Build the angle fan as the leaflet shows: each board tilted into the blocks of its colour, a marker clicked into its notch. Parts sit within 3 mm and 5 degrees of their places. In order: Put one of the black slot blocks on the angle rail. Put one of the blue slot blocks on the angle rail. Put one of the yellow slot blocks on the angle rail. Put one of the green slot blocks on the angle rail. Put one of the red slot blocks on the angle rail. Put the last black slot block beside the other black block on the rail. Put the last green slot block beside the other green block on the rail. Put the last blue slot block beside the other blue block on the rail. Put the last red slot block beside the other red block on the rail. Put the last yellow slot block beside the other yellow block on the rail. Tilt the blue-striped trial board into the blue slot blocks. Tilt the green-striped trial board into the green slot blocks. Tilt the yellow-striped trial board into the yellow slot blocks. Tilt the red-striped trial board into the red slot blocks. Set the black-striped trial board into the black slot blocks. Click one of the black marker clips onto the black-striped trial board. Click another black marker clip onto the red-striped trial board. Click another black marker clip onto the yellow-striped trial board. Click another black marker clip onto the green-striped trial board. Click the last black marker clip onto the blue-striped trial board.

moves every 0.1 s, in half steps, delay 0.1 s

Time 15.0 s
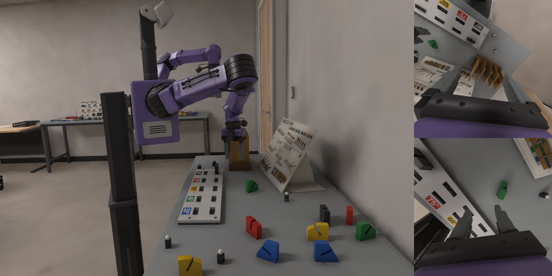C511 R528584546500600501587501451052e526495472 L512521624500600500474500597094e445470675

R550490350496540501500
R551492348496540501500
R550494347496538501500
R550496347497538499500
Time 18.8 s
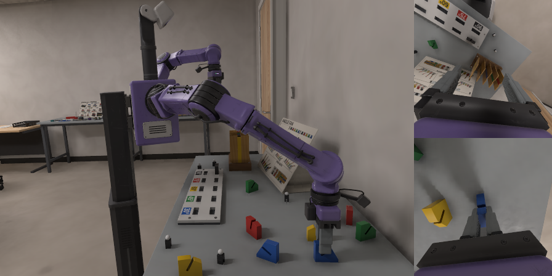C511 R570612419500600500489500401017e501514439 L512521624500600500474500597094e445470675

hold
R500500500
R500494500
R500468500
R500440500
R498424501
R497428502
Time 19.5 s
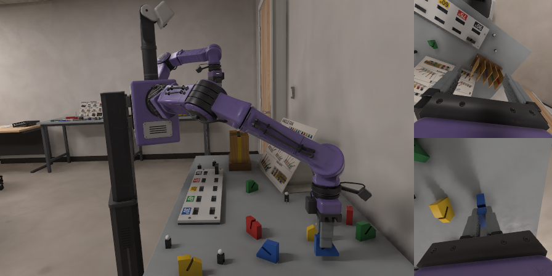C511 R570606419500600500489500401017e499513438 L512521623500600500474500597094e445470675

R499452503
R501478502
hold
hold
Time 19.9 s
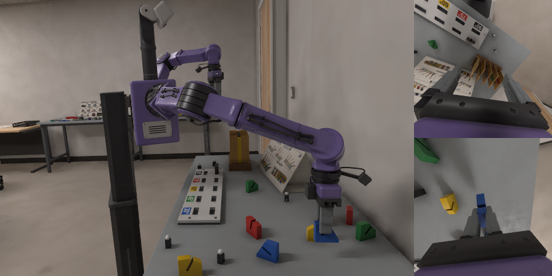C511 R570598419500600500489500401017e494513435 L512521624500600500474500597094e445470675

hold
hold
hold
R500498500
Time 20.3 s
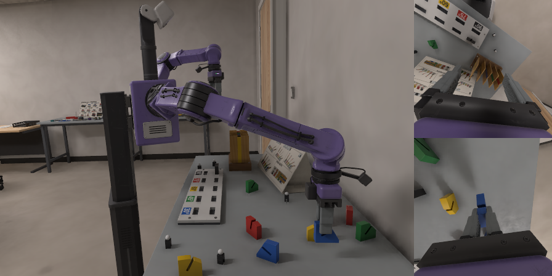C511 R570598419500600500489500401017e494513435 L512521623500600500474500597094e445470675

R500496500
hold
hold
hold
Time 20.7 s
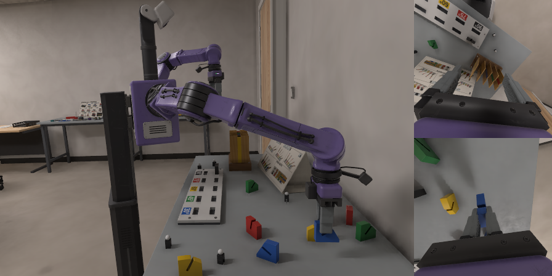C511 R570598419500600500489500401017e493514435 L512521623500600500474500597094e445470675

B499500499
B494500491
B485500475
R493498497 B474501457
R488498493 L490496492 B465502442
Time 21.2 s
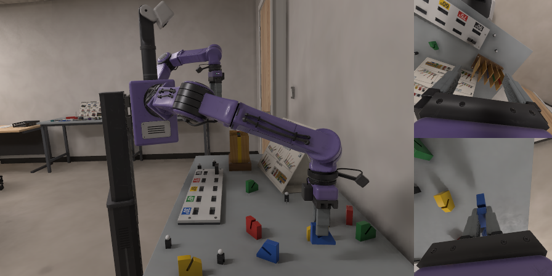C511 R564598415499600500486500401017e487513433 L513522621500600500477500597094e446470673

R487498492 B460502434
L492496496 B458503432
B459502435
B464502443
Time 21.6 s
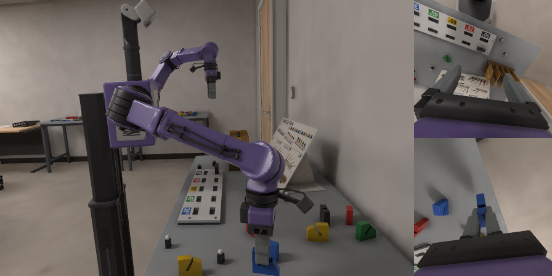C511 R519598389500600501468501405017e447514421 L506521601500600500495500600094e452470666

B473501456
R505498504 B483501472
B493500490
R511500505 L509504503
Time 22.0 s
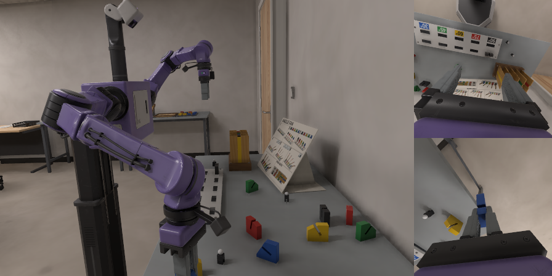C511 R483598376501600500455501410017e417514418 L499521588500600500509500600094e455470659

R509500503
hold
hold
hold
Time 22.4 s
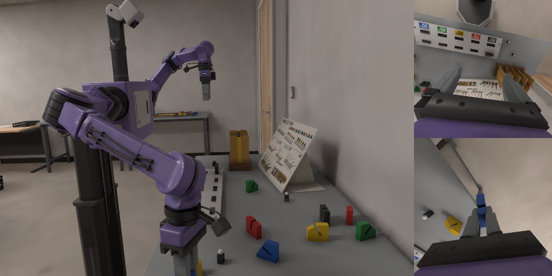C511 R485598377500600500456500410017e418514418 L500521589500600500509500600094e454470660

L497498499
hold
hold
hold
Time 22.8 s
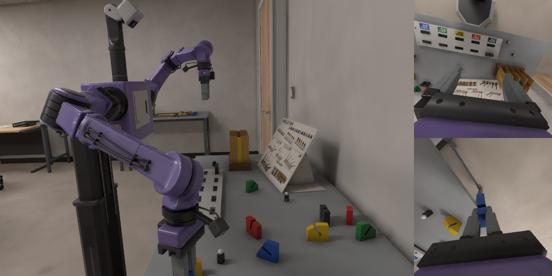C511 R484598376500600500455500410017e417514418 L500521589500600500509500600094e454470660

R498498501
hold
R501498512
R505492543500504500500
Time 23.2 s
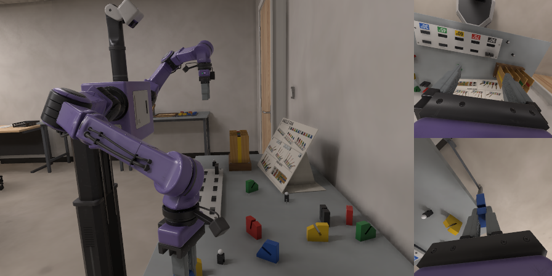C511 R484598377500600500455500411017e417514418 L500521589500600500509500600094e455470659

R512488584500512500500
R518482621500526500500
R520478642500538500500
R519478652500548500500
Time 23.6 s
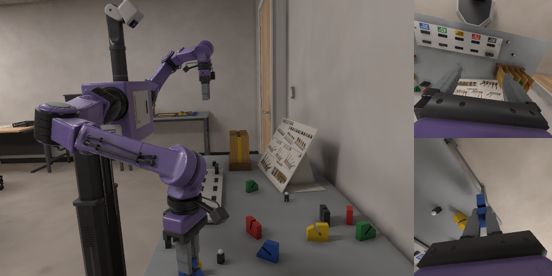C511 R486597388500600500449500414017e409523418 L500521589500600500509500600094e455470659

R520482656500550500500
R520488656502552499500
R521488658503552501500
R520490656503552501500e544434489
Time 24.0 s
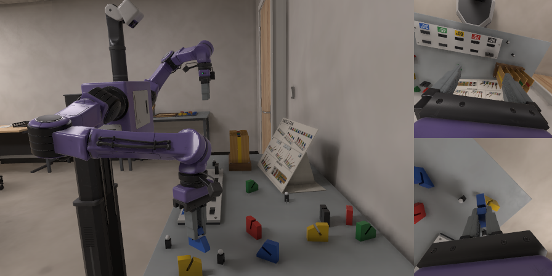C511 R489593415500600499426500432017e406529419 L500521589500600500509500600094e455470659

R520490656502550499500e569388491
R520496656502552499500e589370502
R519502659503552501500
R520510661503552501500
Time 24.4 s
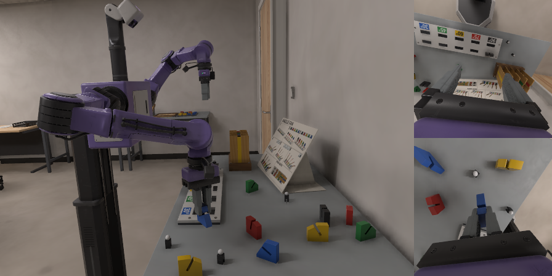C511 R493591442501600498409500459017e416512418 L500521589500600500509500600094e455470659

R519518659504552499500
R518526657504550499500
R517534653504548499500
R514540638503538501500
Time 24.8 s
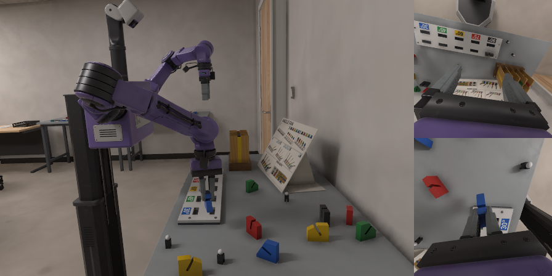C511 R497594470500600498401500490017e438499425 L500521589500600500509500600094e455470659

R512544613503526501500
R506548573
R503544539504506499500
R500530514
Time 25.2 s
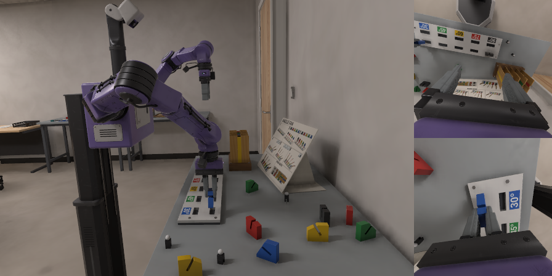C511 R499601490500600499400500508017e456500435 L500521589500600500509500600094e455470659

hold
R498504501
hold
hold
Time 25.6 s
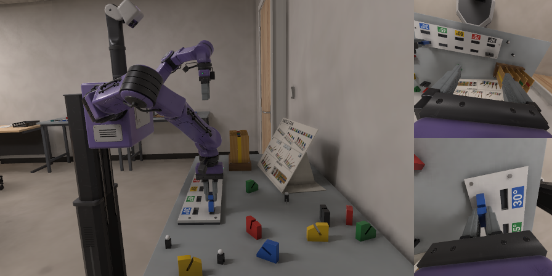C511 R499605492500600500400500509017e458502436 L500521589500600500509500600094e455470660

hold
hold
R500500500
hold
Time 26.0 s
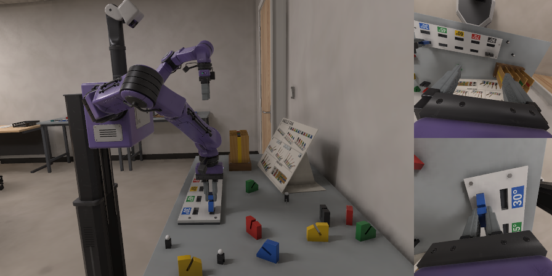C511 R499605492500600500400500509017e458502436 L500521589500600500509500600094e455470660

R500500500
hold
hold
R501506502
R503510505503500501500
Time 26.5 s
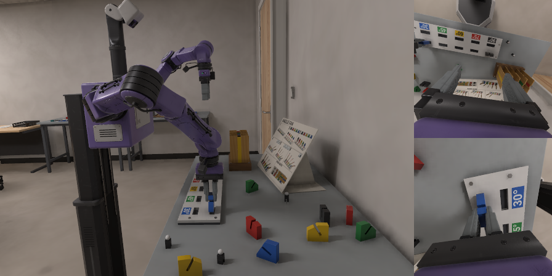C511 R499605492500600500400500509017e458502436 L500521589500600500509500600094e455470660

R503516505
R502516503503500501500
R500516500
R500514500
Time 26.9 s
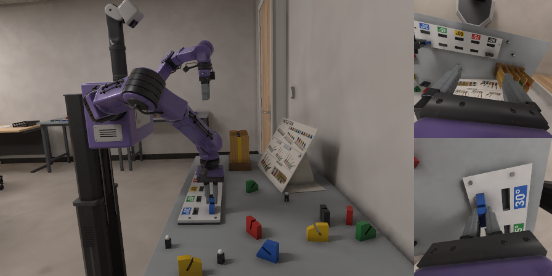C511 R500608493500600502400500509017e459504437 L500521589500600500509500600094e455470660

R500512500
R500508500
R500504500
hold
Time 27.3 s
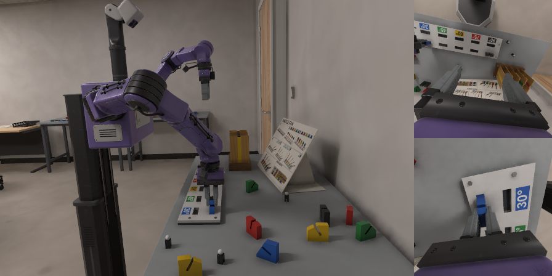C511 R500610493500600502400500509017e460505437 L500521589500600500509500600094e455470660

hold
R500502500503500501522
hold
hold
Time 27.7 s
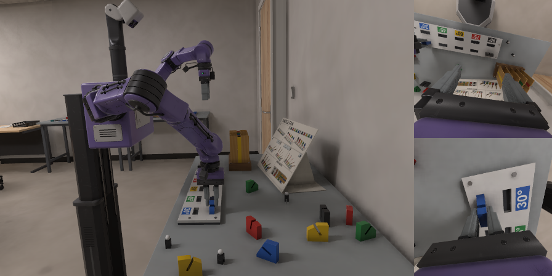C511 R500610493500600502400500509037e460505437 L500521589500600500509500600094e455470660

R500500500500500500500
hold
hold
R500492500
